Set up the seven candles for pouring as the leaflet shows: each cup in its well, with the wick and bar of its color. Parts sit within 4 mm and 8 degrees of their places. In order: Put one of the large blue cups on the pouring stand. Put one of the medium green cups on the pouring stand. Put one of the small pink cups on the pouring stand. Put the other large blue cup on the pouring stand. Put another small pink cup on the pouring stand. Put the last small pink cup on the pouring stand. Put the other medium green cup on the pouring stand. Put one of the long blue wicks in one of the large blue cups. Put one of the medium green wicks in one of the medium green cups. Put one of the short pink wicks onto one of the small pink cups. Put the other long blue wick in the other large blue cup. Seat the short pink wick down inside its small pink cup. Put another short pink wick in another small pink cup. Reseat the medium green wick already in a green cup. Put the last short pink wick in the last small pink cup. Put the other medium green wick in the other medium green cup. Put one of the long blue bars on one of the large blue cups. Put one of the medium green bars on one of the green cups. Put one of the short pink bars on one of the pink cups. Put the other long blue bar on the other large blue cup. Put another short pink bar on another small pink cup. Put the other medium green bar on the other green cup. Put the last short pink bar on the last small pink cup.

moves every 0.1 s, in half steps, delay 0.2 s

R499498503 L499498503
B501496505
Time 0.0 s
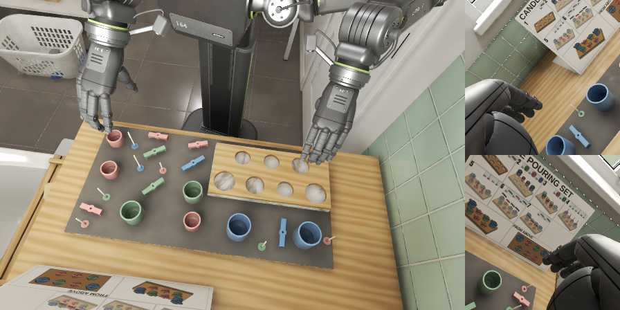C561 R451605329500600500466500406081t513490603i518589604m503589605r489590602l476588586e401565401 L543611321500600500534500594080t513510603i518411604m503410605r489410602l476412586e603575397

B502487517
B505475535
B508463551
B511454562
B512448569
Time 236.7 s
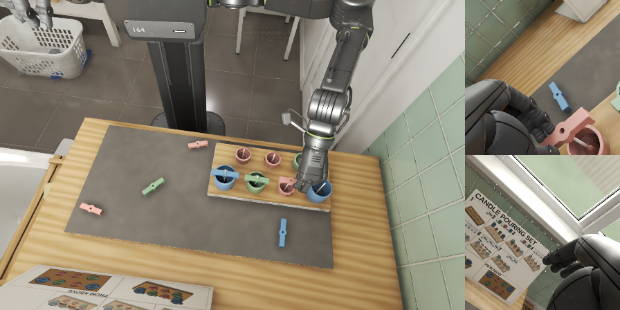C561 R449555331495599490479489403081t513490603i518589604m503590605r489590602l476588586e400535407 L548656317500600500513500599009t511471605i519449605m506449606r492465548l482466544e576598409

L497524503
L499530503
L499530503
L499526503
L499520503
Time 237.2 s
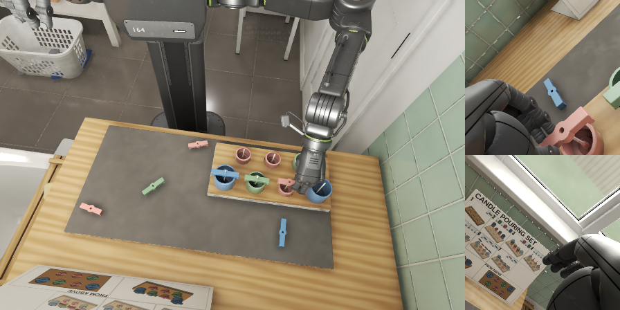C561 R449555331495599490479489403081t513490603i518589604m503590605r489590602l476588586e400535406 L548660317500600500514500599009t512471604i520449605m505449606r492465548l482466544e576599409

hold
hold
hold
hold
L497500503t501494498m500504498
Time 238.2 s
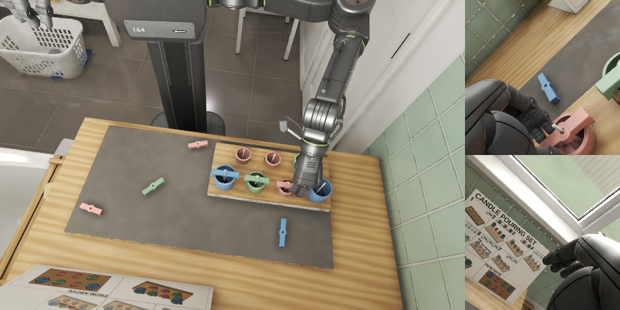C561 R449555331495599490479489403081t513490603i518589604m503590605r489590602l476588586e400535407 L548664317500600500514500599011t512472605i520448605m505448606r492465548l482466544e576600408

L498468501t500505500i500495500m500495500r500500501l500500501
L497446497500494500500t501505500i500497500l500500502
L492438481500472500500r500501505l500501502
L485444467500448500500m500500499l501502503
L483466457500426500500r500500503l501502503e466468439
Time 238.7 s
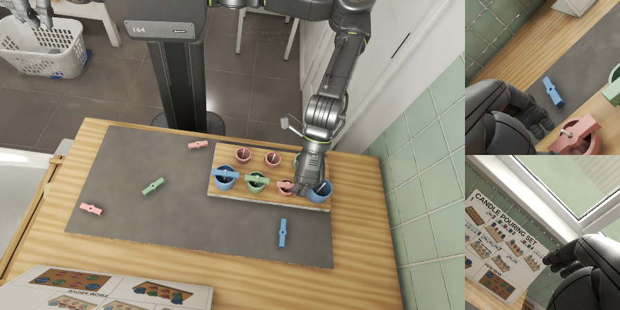C561 R449555331495599490479489403081t513490603i518589604m503590605r489590602l476588586e400535407 L548659317500600500513500599021t512477605i520443605m505443606r492465549l482466545e576599409

L483486453498416501500r500500502
L484500457497410499500r500500502
L485508459497408499500l500500501
L486510460497408499500
L486514462497408499500r500501501e426494410
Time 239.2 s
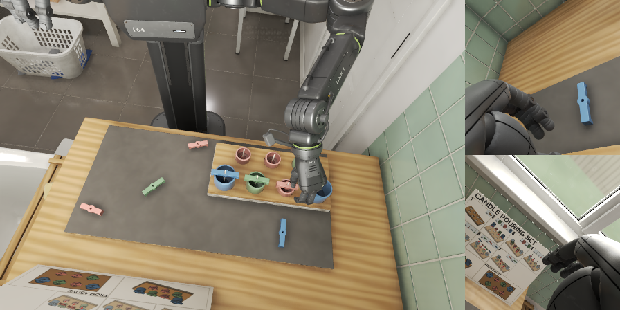C561 R449555331495599490479489403081t513490603i518589604m503590605r489590602l476588586e400534406 L545655308499600501463499593022t512478605i520443605m505443605r492466554l482468548e570594399

L484518463499408498500l500499501e417502409
L484524461499408498500e401500405
L482532455499408498500e386512403
L481542453499412498500e370518406
L484552461499432498500e386534424
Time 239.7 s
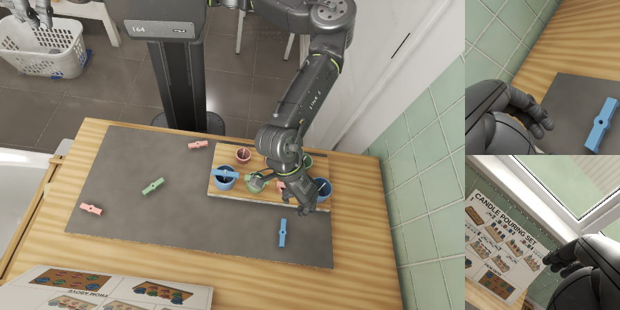C561 R449555331495599490479489403081t513490603i518589604m503590605r489590602l476588586e400534407 L543659300499600500416499554022t512478605i520443605m505443605r492466555l482467550e556593382

L487558473499456498500
L492546488499478498500
hold
L498510501
hold
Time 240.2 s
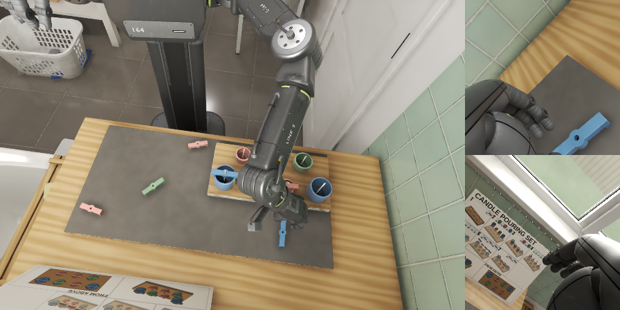C561 R449555331495599490479489403081t513490603i518589604m503590605r489590602l476588586e400534407 L541669294499600501402499519022t512478605i520443605m505443605r492467556l482467550e537599368

hold
hold
L499510503499498498500
L497522503
L497528503
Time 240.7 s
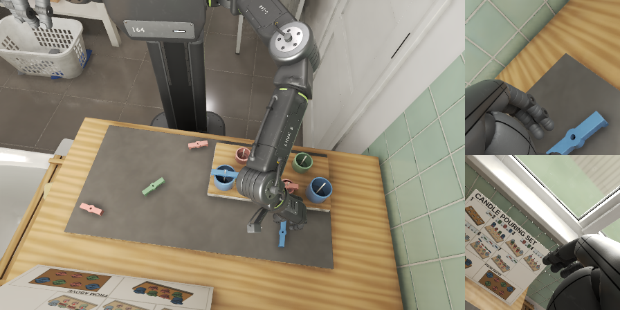C561 R449555331495599490479489403081t513490603i518589604m503590605r489590602l476588586e400534407 L540669294500600500402500518022t512478605i520443605m505443605r492467556l482467550e536600368

L497528503
L499518503
hold
hold
hold
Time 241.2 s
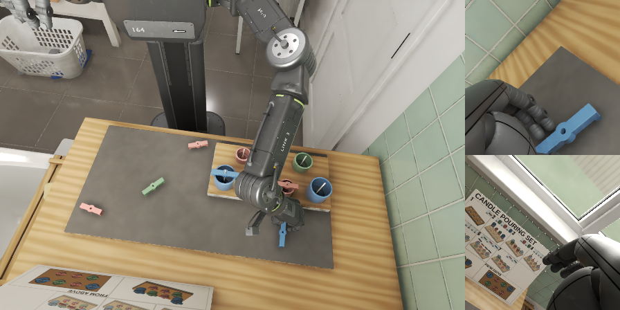C561 R449555331495599490479489403081t513490603i518589604m503590605r489590602l476588586e400534407 L540674294500600500401500517022t512478605i520443605m505443605r492467556l482467550e535603367

hold
Lt500494500i500505500m500504500
hold
Lt500494500i500505500m500504500
Lt500494500i500505500m500505500
Lt500495500i500505500
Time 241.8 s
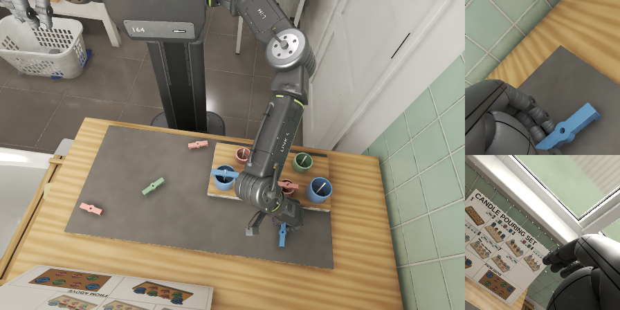C561 R449555331495599490479489403081t513490603i518589604m503590605r489590602l476588586e400534407 L540675294500600500401500517013t512473605i520448605m505447605r492467556l482467550e535603367

Lt500498499i500501499m501500500
Lt501493498i499503499m500501499r500500499
Lt501490496i499504498m500503498r500500497l500500498
Lt501491497l501500498
Li499505498m500504498
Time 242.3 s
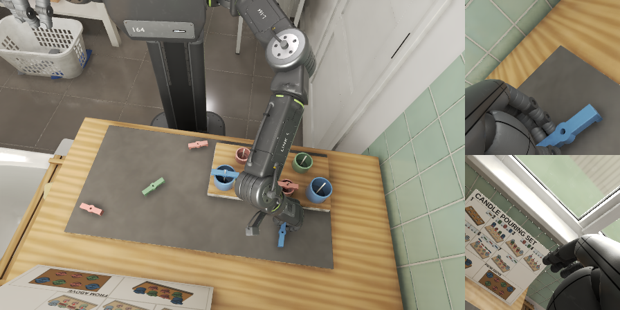C561 R449555331495599490479489403081t513490603i518589604m503590605r489590602l476588586e400534407 L540675294500600500401500517010t512471605i520449606m505448605r492467555l482467550e535603367

L501484504500502500500r500500498l501500498
L507462508500508500500r500500498
L520438517500524500500r500500498l500500498
L537424530500546500500e581432552
L548424540500566500500r500499498l500499498
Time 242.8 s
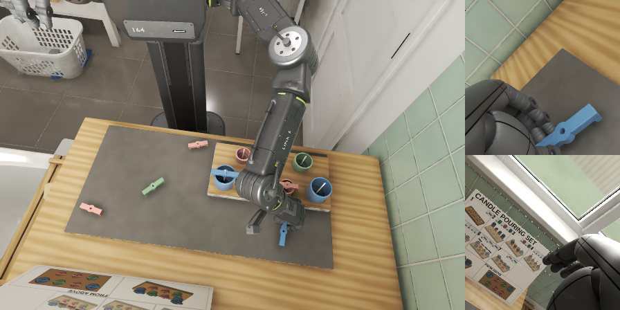C561 R449555331495599490479489403081t513490603i518589604m503590605r489590602l476588586e400534407 L541672294500600500402500519009t512471604i520449605m506449605r492467551l483467546e536602368

L552432545500578500500
L549442543501584502500e613480599
L545450538501586502500e607512603
L545454536500586500500r499499499l500499499
L544456534500586500500
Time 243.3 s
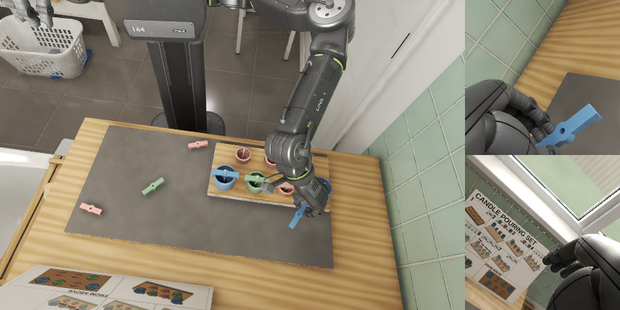C561 R449555331495599490479489403081t513490603i518589604m503590605r489590602l476588586e400534407 L550659301500600500421500561009t512471604i520449605m506449605r492466549l482466544e555591382

L547456536500586500500
L547458536500588500500
L550458539498588501500
L555460542498586501500
L552476540498574501500
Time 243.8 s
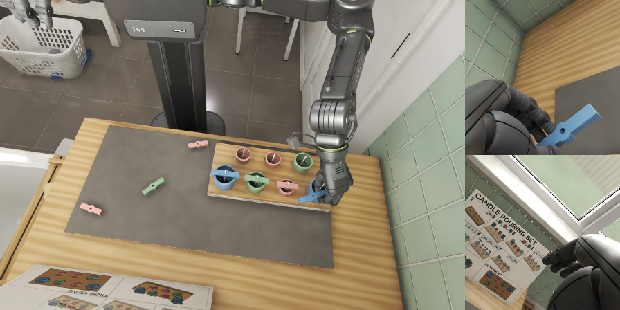C561 R449555331495599490479489403081t513490603i518589604m503590605r489590602l476588586e400534407 L559650308500600501469500595009t512471604i520450605m506449605r491465548l482465544e571594401

L544502533498556501500
L528520523500534500500
hold
hold
L499502503500502500500
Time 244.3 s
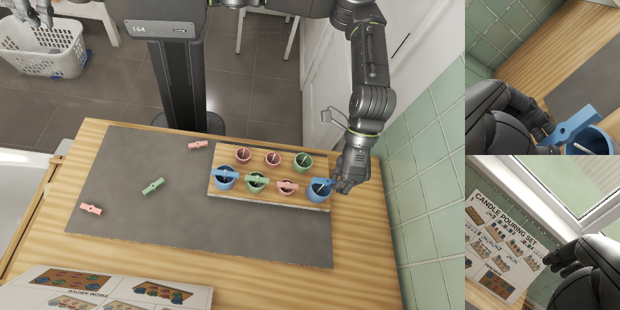C561 R449555331495599490479489403081t513490603i518589604m503590605r489590602l476588586e400534407 L568649314500600500511500599009t512471604i520450605m506449605r491465548l482465544e577599411

hold
L499498503
hold
L499498503
L497504503
L497512505500498500500
L497520505
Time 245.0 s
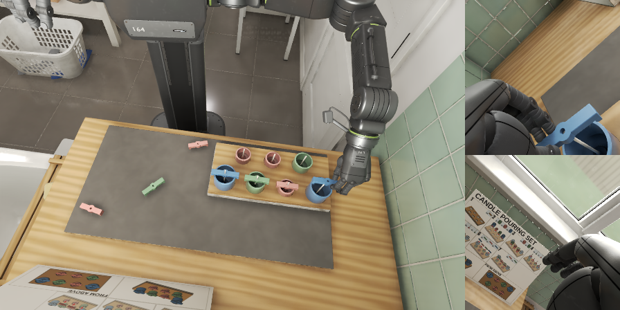C561 R449555331495599490479489403081t513490603i518589604m503590605r489590602l476588586e400534407 L569650314500600500512500599009t512471604i520450605m506449605r491465548l482465544e577599411

L499526504500496500500
L499528504
L499528504e498502494
L499524503e498502494
L497520503e498500492
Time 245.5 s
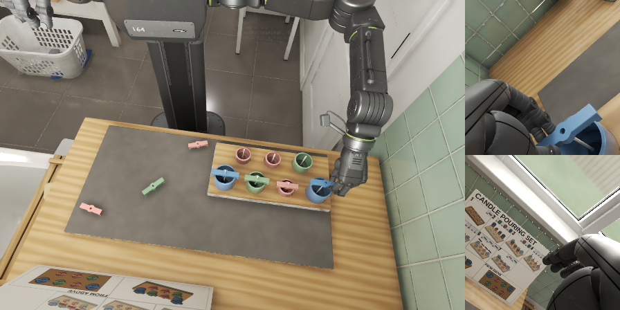C561 R449555331495599490479489403081t513490603i518589604m503590605r489590602l476588586e400534407 L569654314500600500511500599009t512471604i520450605m506449605r491465548l482465544e577600411

hold
hold
hold
hold
L499498503t501493498i500503499m499503499
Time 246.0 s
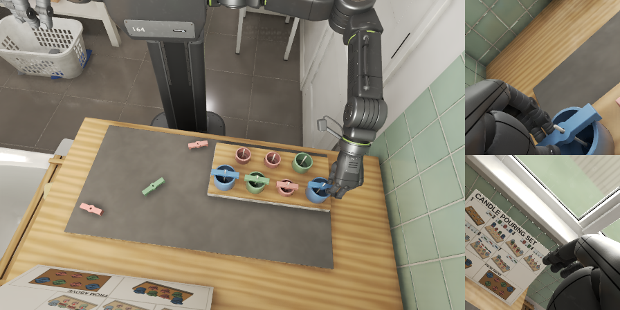C561 R449555331495599490479489403081t513490603i518589604m503590605r489590602l476588586e400534407 L569658315500600500510500599009t512471604i520450605m506449605r491465548l482465544e577600411

L499500503t500498500i500501500m500501500
Lt500501500i500499500m500499500
L499498503t500501500i500499500m500499500
L498496501t500502500i500498500m500498500
L496490501t500502500i500497500m500497500
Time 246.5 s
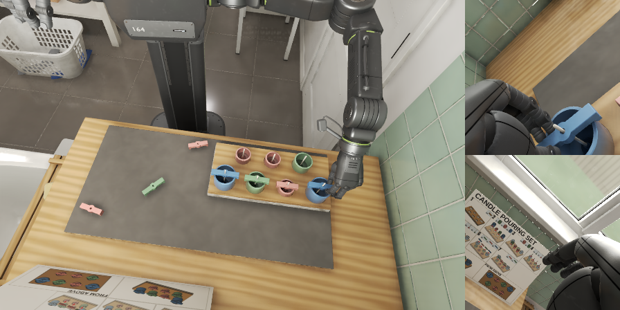C561 R449555331495599490479489403081t513490603i518589604m503590605r489590602l476588586e400534407 L569658315500600500510500599011t512472605i520449605m505448605r491465548l482465544e577601411

L494470502t500505500i500496500m500495500r500500501l500500501
L486448502m500497500r500502502l500502502
L454438500500502500500r501502503l501502503
L415444495r500501505l501502503
L380462491500504500500e486472475
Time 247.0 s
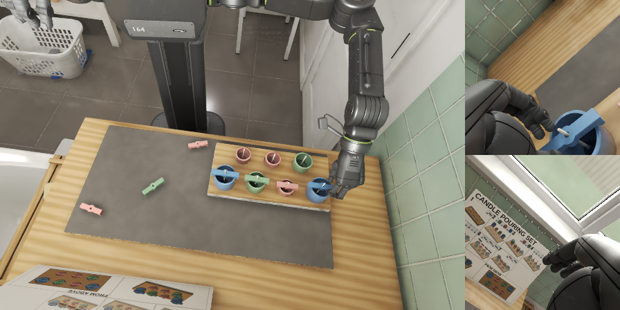C561 R449555331495599490479489403081t513490603i518589604m503590605r489590602l476588586e400534407 L569655314500600500510500599020t512477605i520444605m505443605r491466549l482466544e577600411

L362480488500504500500
L357496490500506500500l500500501
L355504491500506500500r500500501l500500501
L355512491500506500500l500500501
L355512491500506500500r500500501l500500501
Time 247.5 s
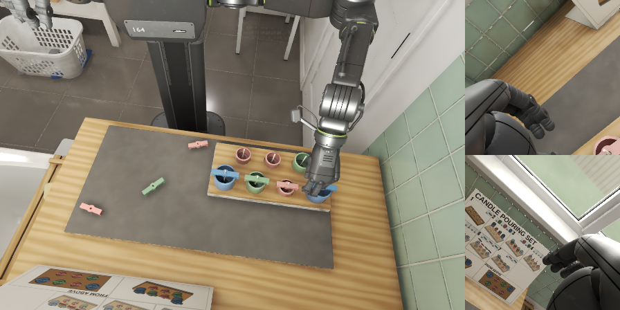C561 R449555331495599490479489403081t513490603i518589604m503590605r489590602l476588586e400535406 L548648312500600500512500599021t512478605i520444605m505443605r491467554l482468548e574595406

L354514489500506500500l500500501e450482426
L354514489500508500500e446482427
L354514489499508503500e436482423
L353512491499508503500l500499501
L353514491499508503500
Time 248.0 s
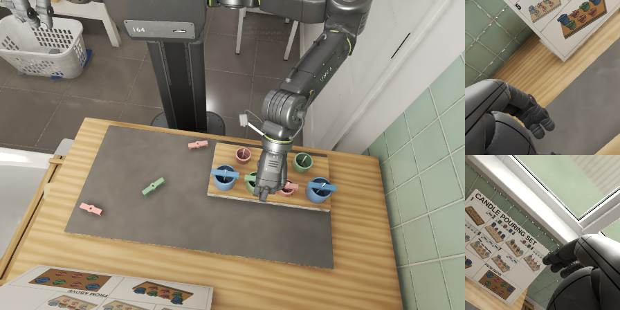C561 R449555331495599490479489403081t513490603i518589604m503590605r489590602l476588586e400534407 L520651310501600500516500599021t512478605i520444605m505443605r491467555l482468549e566592393

L355512491500508500500
L355514491500508500500e410498425
L355514491500508500500e402502428
L354512489498508501500e398504433
L355514491498508501500e393510439
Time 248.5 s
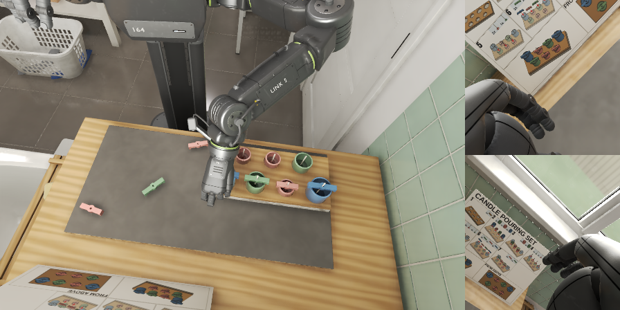C561 R449555331495599490479489403081t513490603i518589604m503590605r489590602l476588586e400534407 L491654308500600501522499598021t512478605i520444605m505443605r491467555l482467550e551590379

L355514491e389510447
L355514491498506501500e385516452
L354514489498506501500e378520458
L354514489498506501500e374524466
L357516490498506501500e373526475
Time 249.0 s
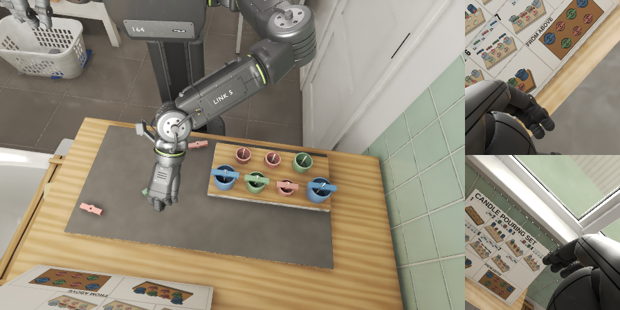C561 R449555331495599490479489403081t513490603i518589604m503590605r489590602l476588586e400534407 L463657305501600500526499596021t512478605i520444605m505443605r491467555l482467550e530591367

L357518490498506501500
L360526489498506501500
L367534491e374566499
L400546494e403578503
L436554497e433576506
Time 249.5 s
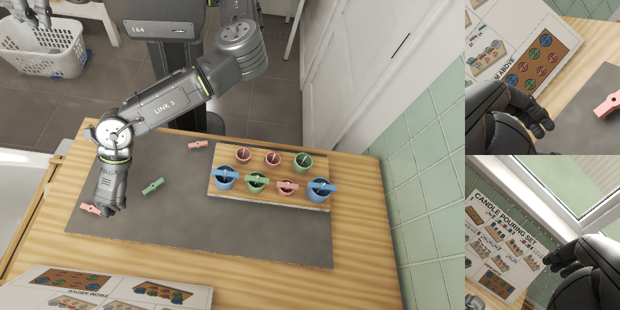C561 R449555331495599490479489403081t513490603i518589604m503590605r489590602l476588586e400534407 L434661303501600501530499595021t512478605i520444605m505443605r491467555l482467550e505597361

L470544499e471558507
Le484532503
L500512500
hold
hold
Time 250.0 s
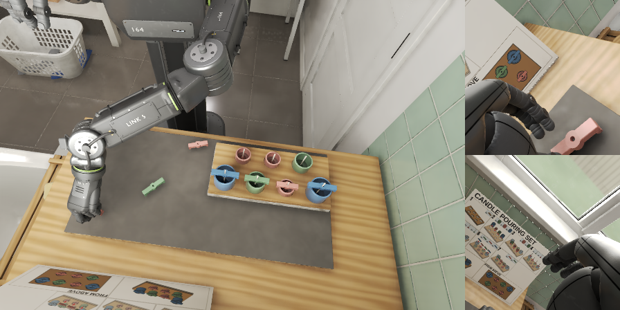C561 R449555331495599490479489403081t513490603i518589604m503590605r489590602l476588586e400534407 L420669302501600500531499595021t512478605i520444605m505443605r491467555l482467550e491609362

hold
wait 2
L505498503
L507498502
hold
hold
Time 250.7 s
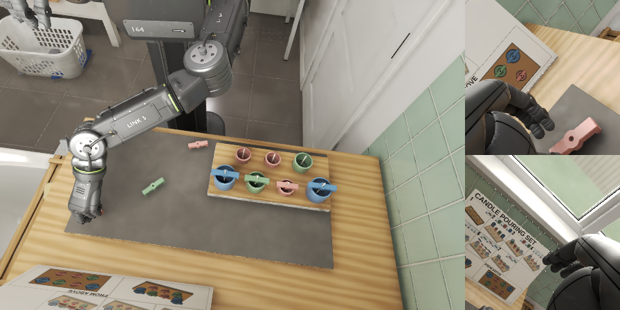C561 R449555331495599490479489403081t513490603i518589604m503590605r489590602l476588586e400534407 L420670301500600500531500595021t512478605i520444605m505443605r491467555l482467550e491609362

hold
hold
L499510503500502500500
L499520504501502502500e498524501
L499528504e499532503
L501526502e501534504
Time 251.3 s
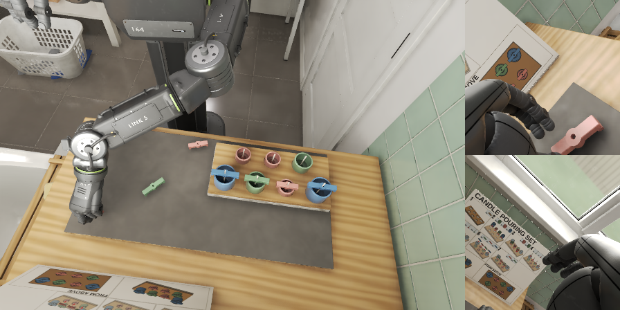C561 R449555331495599490479489403081t513490603i518589604m503590605r489590602l476588586e400534407 L421670301500600500531500595021t512478605i520444605m505443605r491467555l482467550e492610362

hold
L501508502
hold
hold
hold
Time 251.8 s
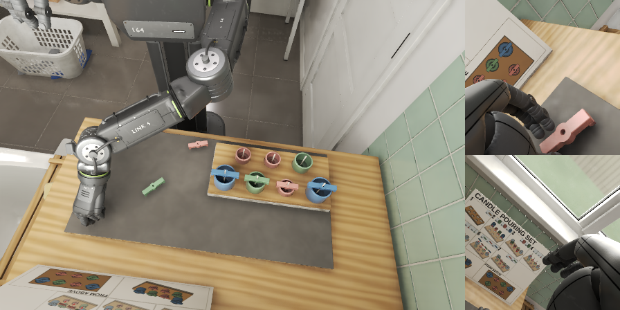C561 R449555331495599490479489403081t513490603i518589604m503590605r489590602l476588586e400535407 L421674301500600500532500595021t512478605i520444605m505443605r491467555l482467550e492614362

hold
Lt500496500i500503500m500502500
Lt500494500i500505500m500504500
Lt500494500i500505500m500504500
Lt500494500i500505500m500505500
Lt500494500i500506500m500505500
Lt500499499i500501499m500505500
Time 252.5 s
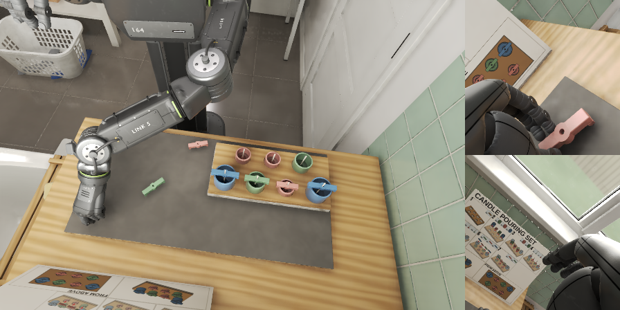C561 R449555331495599490479489403081t513490603i518589604m503590605r489590602l476588586e400535407 L420675301500600500532500595013t512473605i520448605m505447605r491467555l482467550e492615362

Lt501494498i499503499m500501499
Lt501489496i499504498m500502498r500500498l501500498
hold
Lm499503499r500500497
L503496503t501492498m499504499l500500498
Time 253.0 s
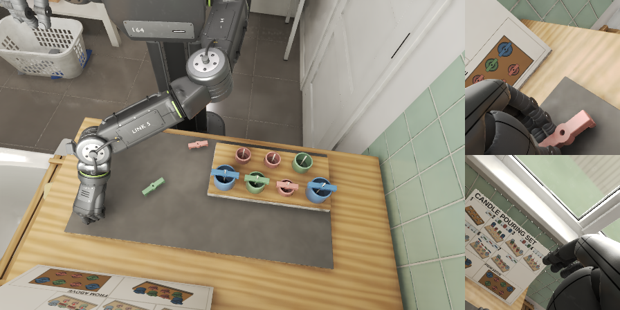C561 R449555331495599490479489403081t513490603i518589604m503590605r489590602l476588586e400535407 L420675301500600500532500595009t512471605i520450606m506449605r491467555l482467550e492615362

L513478507t502492498r500500498e518496497
L527456513e537484493
L558444524500498500500m500504498r500500498l500500498
L589442537500496500500
L615450548500494500500
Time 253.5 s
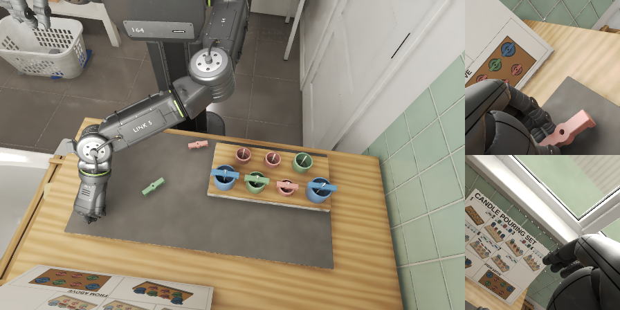C561 R449555331495599490479489403081t513490603i518589604m503590605r489590602l476588586e400534407 L422672302500600500532500595009t512471605i520450605m505449605r492467552l482467547e494614362

L627458553502494499500m500503499r500499499l500499498e641464509
L632464555502492499500
L633468557502492499500
L635470556502492499500
L635470556501492497500t500491498r500499499e626476549
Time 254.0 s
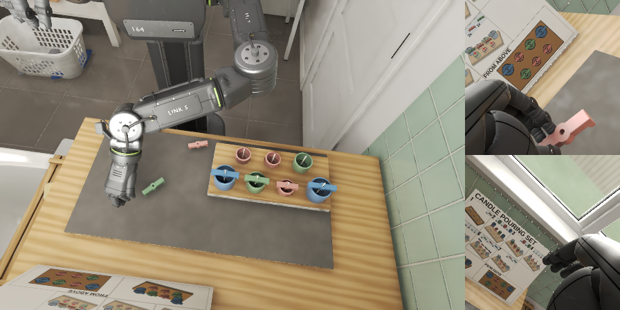C561 R449555331495599490479489403081t513490603i518589604m503590605r489590602l476588586e400534407 L442663310499600499528501596009t513471605i520450605m505449605r492466550l482466544e519607362

L635470556501490497500e623478558
L633472557503490497500e614478565
L633472557504490499500e614484576
L632472555502490499500e610484585
L632472555502490499500
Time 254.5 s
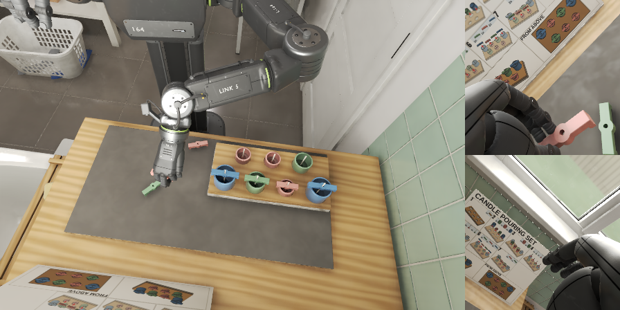C561 R449555331495599490479489403081t513490603i518589604m503590605r489590602l476588586e400534407 L469657320500600499523501597009t512471605i520450605m505448605r492465549l482466544e544603372

L632472555502492499500
L632474555502492499500
L632478555502492499500
L632486555
L626500555501494497500
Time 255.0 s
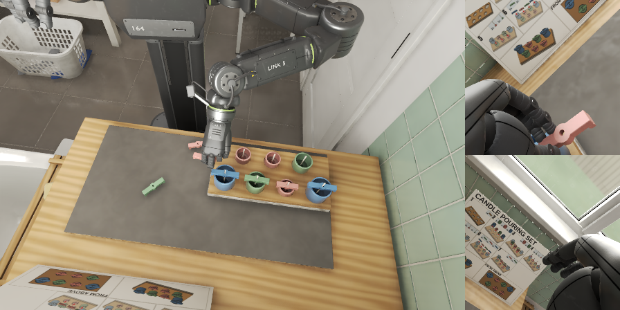C561 R449555331495599490479489403081t513490603i518589604m503590605r489590602l476588586e400533407 L495652331499600499517501599009t512471605i520450605m505448605r492465549l482466544e566601391

L599520542
L566538530
L532536515
L513524508
hold
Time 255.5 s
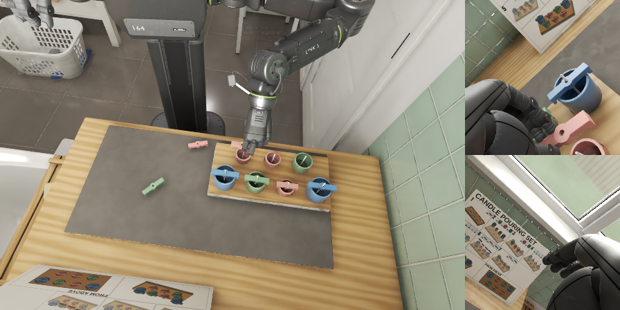C561 R449555331495599490479489403081t513490603i518589604m503590605r489590602l476588586e400533407 L518653340500600499513501599009t512471605i520450605m505448605r492465549l482466544e578604413

hold
hold
hold
hold
Lt502491497m500504498r500499499
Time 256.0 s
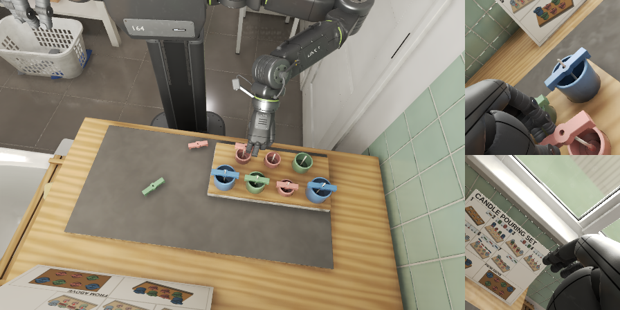C561 R449555331495599490479489403081t513490603i518589604m503590605r489590602l476588586e400533407 L520656341500600500513500599009t512471605i520450605m505448605r492465549l482466544e578605415

L494498500
hold
hold
hold
hold
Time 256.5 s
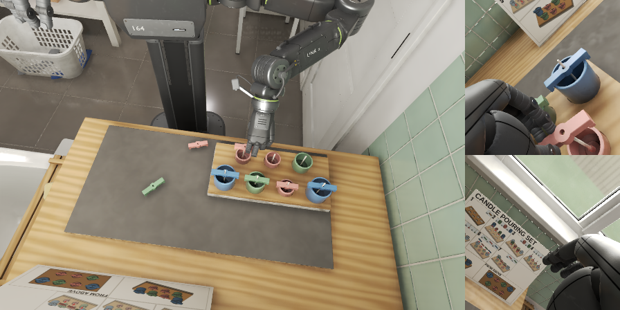C561 R449555331495599490479489403081t513490603i518589604m503590605r489590602l476588586e400533407 L519656340500600500513500599009t513471605i520450605m506449605r492464548l482466544e578605414

L497504503500496500500
L497512505500494500500
L495520506500492500500
L495526506500492500500
L497530505
L499532504
L499526503
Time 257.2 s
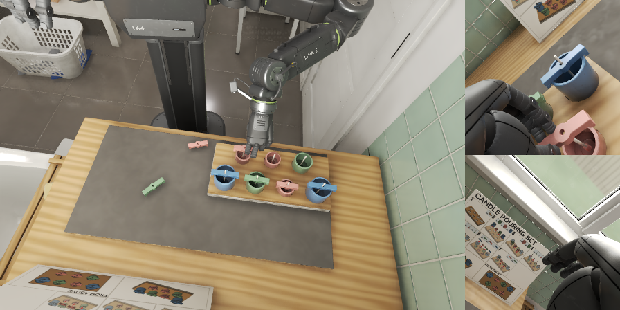C561 R449555331495599490479489403081t513490603i518589604m503590605r489590602l476588586e400533407 L519658341500600500509500600009t513471605i520450605m506449605r492464548l482466544e578605414

L499520503
hold
hold
hold
hold
